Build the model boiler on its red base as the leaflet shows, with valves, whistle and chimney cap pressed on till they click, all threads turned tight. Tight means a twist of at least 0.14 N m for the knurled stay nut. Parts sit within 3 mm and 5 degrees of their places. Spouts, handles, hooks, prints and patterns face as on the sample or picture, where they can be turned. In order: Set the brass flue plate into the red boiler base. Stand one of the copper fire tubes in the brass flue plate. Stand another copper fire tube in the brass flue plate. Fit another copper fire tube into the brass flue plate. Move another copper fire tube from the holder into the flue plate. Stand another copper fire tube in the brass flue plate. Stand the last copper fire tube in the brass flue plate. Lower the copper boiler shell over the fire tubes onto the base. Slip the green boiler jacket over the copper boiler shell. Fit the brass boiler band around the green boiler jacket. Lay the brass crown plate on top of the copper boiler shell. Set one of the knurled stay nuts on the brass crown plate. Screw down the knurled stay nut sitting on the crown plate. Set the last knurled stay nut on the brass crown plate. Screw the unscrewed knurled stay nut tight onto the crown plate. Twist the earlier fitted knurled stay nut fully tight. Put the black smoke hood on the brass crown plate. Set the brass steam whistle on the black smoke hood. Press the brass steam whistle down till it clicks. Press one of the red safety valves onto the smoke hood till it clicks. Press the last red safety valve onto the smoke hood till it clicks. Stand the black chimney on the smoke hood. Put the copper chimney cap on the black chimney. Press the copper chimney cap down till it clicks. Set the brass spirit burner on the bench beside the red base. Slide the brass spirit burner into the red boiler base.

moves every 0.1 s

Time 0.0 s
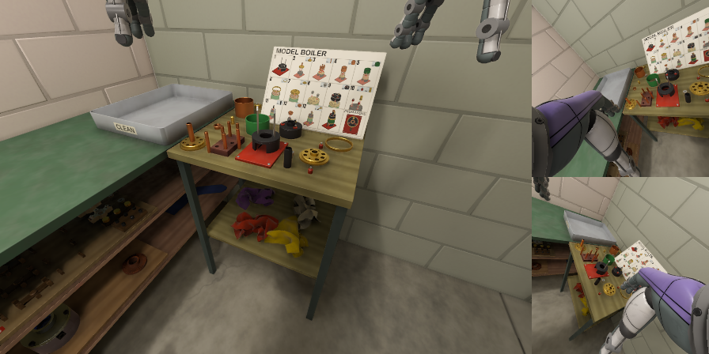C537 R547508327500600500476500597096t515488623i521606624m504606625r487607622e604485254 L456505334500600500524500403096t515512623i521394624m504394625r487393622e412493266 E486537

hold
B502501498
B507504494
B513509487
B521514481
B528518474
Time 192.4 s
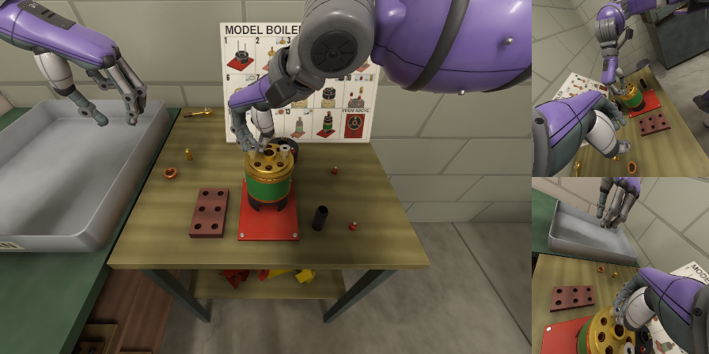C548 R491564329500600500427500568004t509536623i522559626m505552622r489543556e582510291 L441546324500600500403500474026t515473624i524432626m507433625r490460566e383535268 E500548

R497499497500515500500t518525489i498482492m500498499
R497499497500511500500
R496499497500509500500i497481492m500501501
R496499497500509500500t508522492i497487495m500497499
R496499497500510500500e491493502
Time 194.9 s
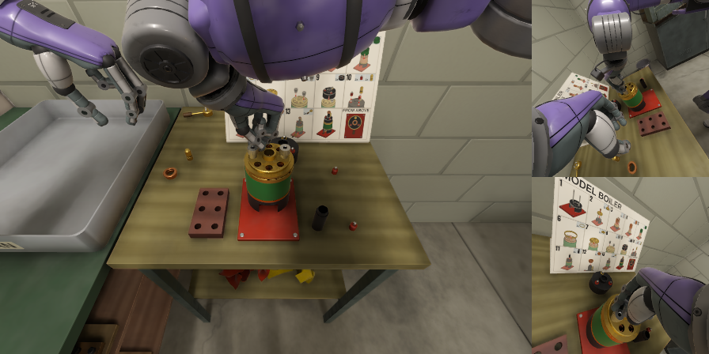C548 R491564329499600501572500569000t502554617i523548624m507557626r489543556e546502298 L441546324500600500403500474026t515473624i524432626m507433625r490460566e383535268 E500548

Rt515509497
hold
R500500500500500500500
hold
hold
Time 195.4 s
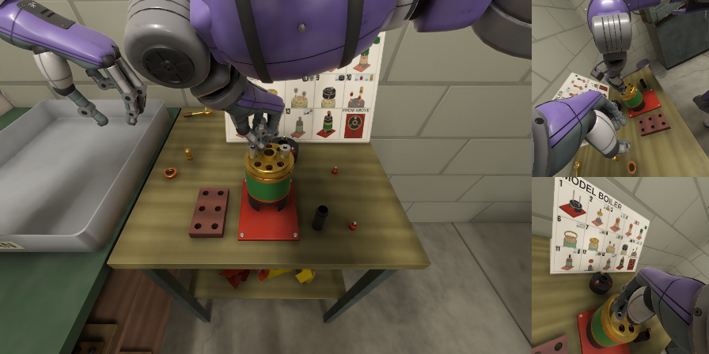C548 R491564329499600501572500569000t502553617i523548624m507556626r489543556e546502298 L441546324500600500403500474026t515473624i524432626m507433625r490460566e383535268 E500548

hold
Ri498493497m498486493
Rt513500501i499500499m499493495r501499503
R500500499t512485505i501511501m500504498r501497506
Rt511474507i501518502m500511500r501497507
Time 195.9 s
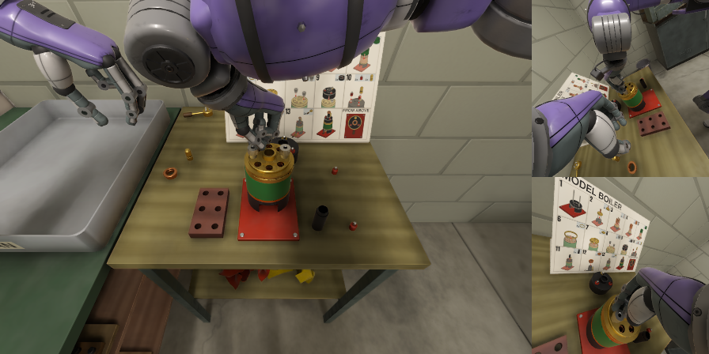C548 R491564329499600501572500569000t502552616i523551623m507557625r490541559e546502298 L440546324500600500403500474026t515473624i524432626m507433625r490460566e383535268 E500548

Rt512471507i501518502m500512501r500499506
Rt513469507i500510501m500508501r500500505
Rt515468507m500504500
Rt517466508
R491501497500495501500t519463508m499500500
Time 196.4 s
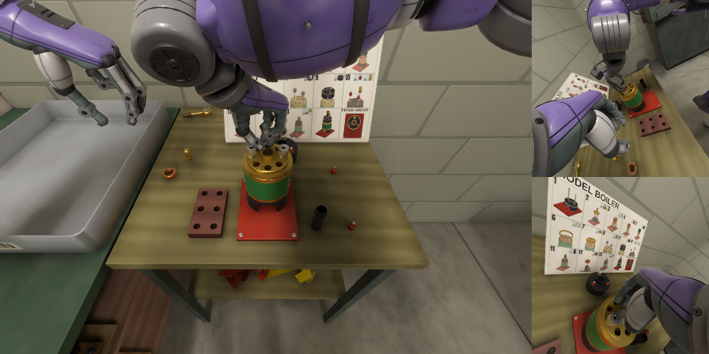C548 R493564330500600501573499569010t507543618i524567625m507569625r490540566e546501298 L440546324500600500403500474026t515473624i524432626m507433625r490460566e382535268 E500548

R489501497500479501500t521461507m500499500
R488502496499462501500t523459505
R488502496499454501500t524458504e532498495
R488503495500451500500t524458503
R488505494500450500500t524458502
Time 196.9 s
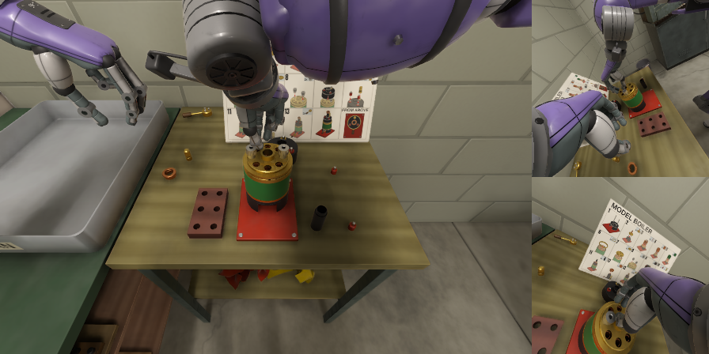C548 R493562331500600501523499597018t511535621i524567625m507568625r490540566e561500296 L440546324500600500403500474026t515473624i524432626m507433625r490460566e382535268 E500548

R490507493499450500500t524461501
R497504499500452500500t501498500e540514491
R501500500500453501500t486521501e536511489
R501499500500452501500t485525501
R500499500501455501500t490517499
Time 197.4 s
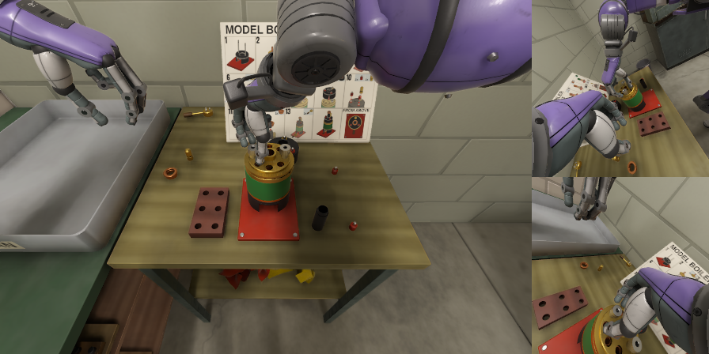C548 R491564329501600500442501581034t519518625i524567625m507568625r490540566e579507292 L440546324500600500403500474026t515473624i524432626m507433625r490460566e383535268 E500548

R498499498500471501500
R498499496
R498499497t498502500
Rt500501500
hold
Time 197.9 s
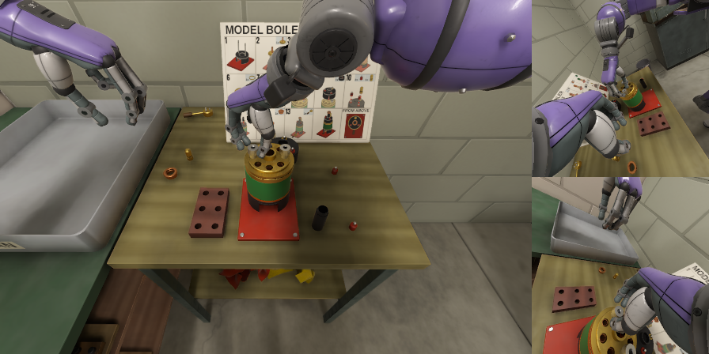C548 R490564327500600500423500564026t515527624i524567625m507568625r490540566e582510292 L440546324500600500403500474026t515473624i524432626m507433625r490460566e383535268 E500548

hold
R500500501500500499500
R501500501t500502500i500497500m500497500
R501500501t500504500i500495500m500495500
R501500501500501500500t500504500i500495500m500495500
Rt500504500i500495500m500495500
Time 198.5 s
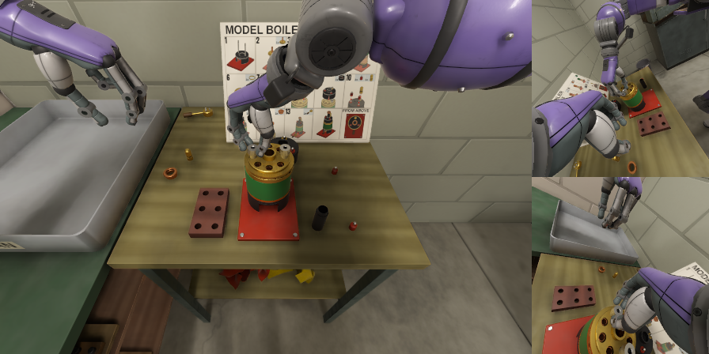C548 R491564328501600500424501565018t515530624i524562625m507563625r490540566e581510292 L441546324500600500403500474026t515473624i524432626m507433625r490460566e383535268 E500548

R500500500500501500500t500504500i500495500m500495500
Rt500499500i500494500m500495500
Ri500499500m500495500
Rt500505499i499497499m500498499
Rt501516496i498493497m499494497r500501498
Rt502520494i498490497m499492496r500500497
Ri498490497m499492496r500500497
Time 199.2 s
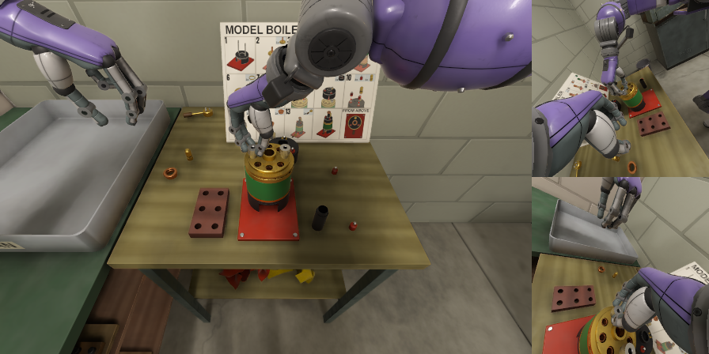C548 R491564328501600500424501565011t515532624i524558626m506558625r490540564e581510292 L441546324500600500403500474026t515473624i524432626m507433625r490460566e383535268 E500548

R500500501500501500500t502519494i498489496m500491496r500500497
R500500500500506500500r500500497
R500500500500513500500t503520493r500500497
R500500499500520500500r500500497e491489501
R500500500500525500500t504521493m499490495r500501497
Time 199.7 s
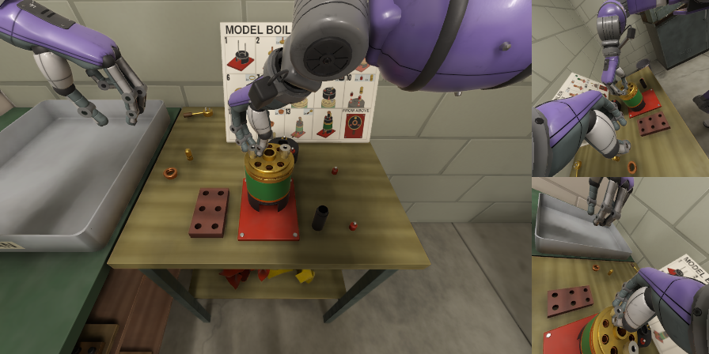C548 R491564328500600500435501576010t513532624i524558625m507558625r490540560e580508292 L441546324500600500403500474026t515473624i524432626m507433625r490460566e383535268 E500548

R500500500500528500500i497489496
R500500500500528500500t507522492m499488494r500501498
R500500500500528500500t509525490i497488495m498486493e479489505
R500500500500527499500r499501499
R500500499500521499500t512525490
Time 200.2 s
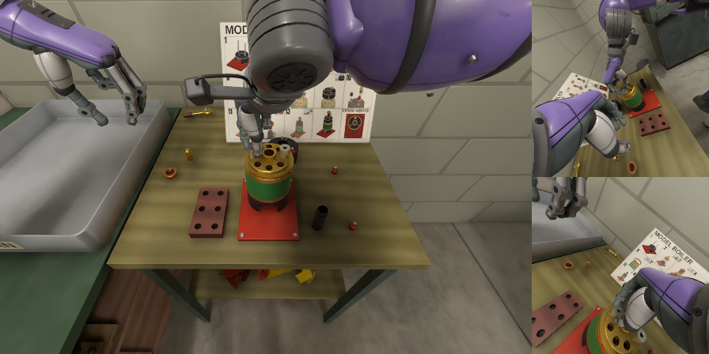C548 R491564328500600499478501598008t508534623i524557625m505556625r490542557e571503294 L441546324500600500403500474026t515473624i524432626m507433625r490460566e383535268 E500548

R500500500500514500500t513524491i497487495m501489495r500501499
R500500500500511500500
R500500500500510500500t515524491m500489494
R499500500500509500500
R499500500500509500500
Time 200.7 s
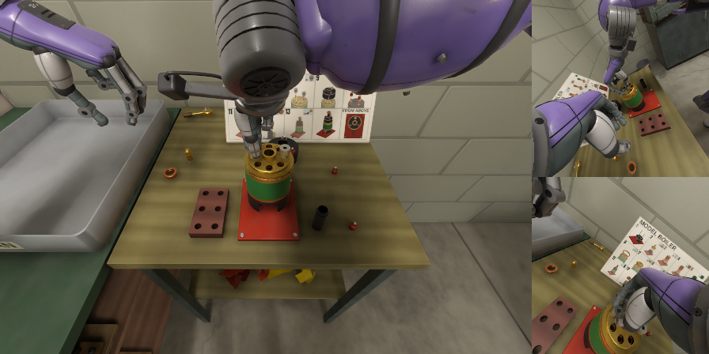C548 R491564328500600500498500600009t512533624i524557625m505557625r490543556e566502295 L441546324500600500403500474026t515473624i524432626m507433625r490460566e383535268 E500548

R500500500500509500500
R500500500500510500500
R500500500500510499500e490496501
R501500500500510499500
R500500500500499500500
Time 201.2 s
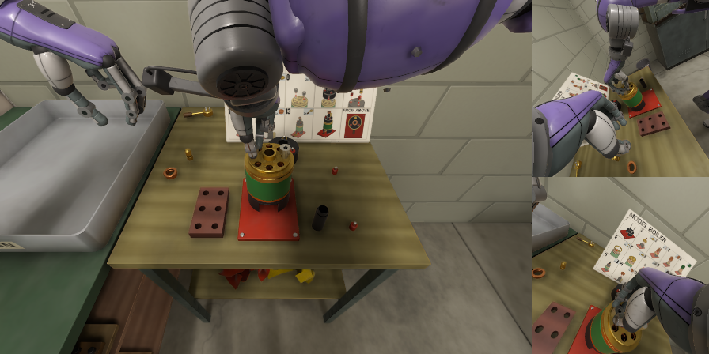C548 R491564328501600500514500599009t512533624i524556625m505558625r490543556e561500296 L441546324500600500403500474026t515473624i524432626m507433625r490460566e383535268 E500548

Rt513525490m500486493
hold
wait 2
Rt511522492i497489496m500489495
Rt505509497i499495498m500495498
Rt500499500i500501500m499500500
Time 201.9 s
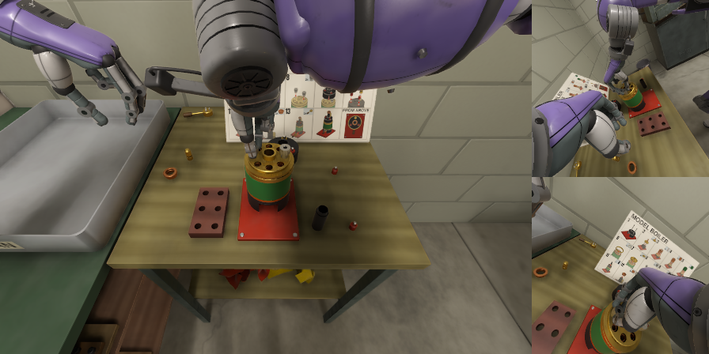C548 R490564328500600500510500599010t513533624i524557625m506558625r490543556e562501296 L441546324500600500403500474026t515473624i524432626m507433625r490460566e383535268 E500548

Rt500499500m500501500
Rt501499500i500502500m500502500
Rt501498500i500502500m500502500
Rt501496500i500505500m500504500r500500501
Rt502494500i500510500m500507500r500498505
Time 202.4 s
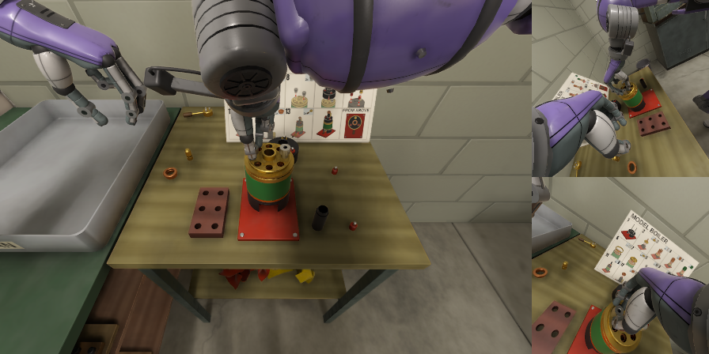C548 R490564328500600500511500599020t513528624i525562626m505563626r490543556e562501296 L441546324500600500403500474026t515473624i524432626m507433625r490460566e383535268 E500548

Rt502497500i499508500m501505500r500499505
Ri499504500r500499505
R500499500t501501500r500499505
R500493500i500499500r500499505
R501484502500499500500t500499500i500501500m500502500
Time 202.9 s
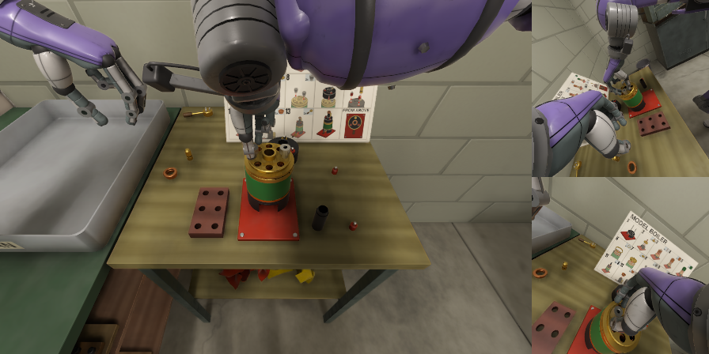C548 R491562328500600500510500599026t515526624i524568626m506567626r490540565e562500296 L441546324500600500403500474026t515473624i524432626m507433625r490460566e383535268 E500548

R504483508500493500500t500493500i500507500m500508500
R508487517500487500500t500487500i500512500m500513500
R512496524500483500500t500484500i500516500m500516500
R514503528500481500500t500483500i500517500m500517500
R515508530500480501500t500483500i500517500m500517500e524514496
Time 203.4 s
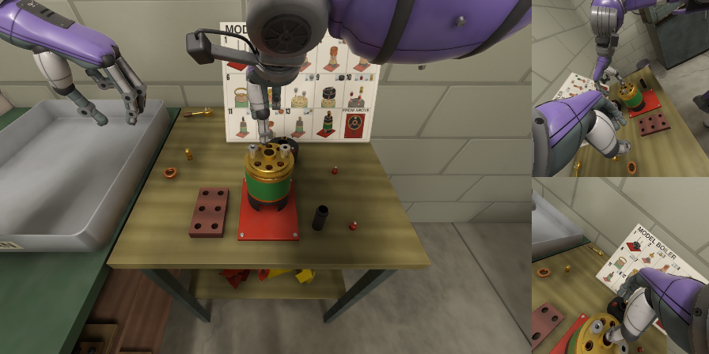C548 R495559338501600500485500599068t515506624i524589626m506589626r490540566e571503294 L441546324500600500403500474026t515473624i524432626m507433625r490460566e383535268 E500548

R515509530500480501500t500482500i500517500m500517500
R515508529501481500500t500486499i500509500m500513499
R515508530501480500500i500506499
R514510528500480500500
R514514528500480500500
